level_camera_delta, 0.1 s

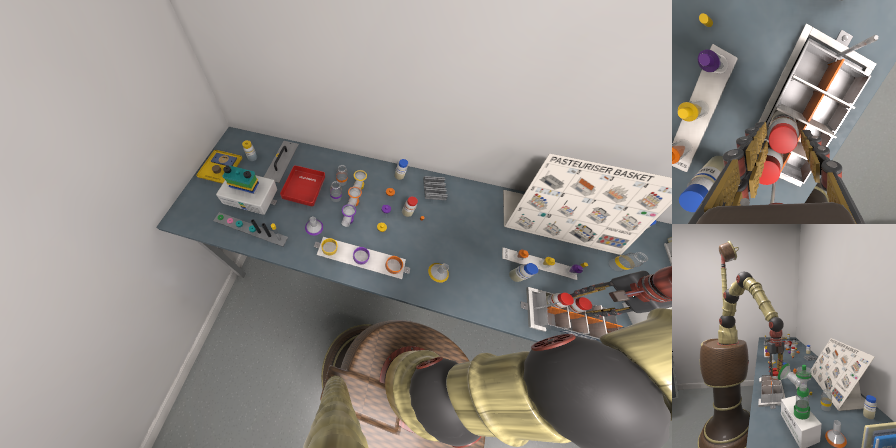R 775 792 145, 0 100 0, 22 0 -98, 45. Base. Camera 896, 0 88 47, 100 0 0

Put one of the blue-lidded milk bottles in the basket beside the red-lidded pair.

R500494500 B500500500
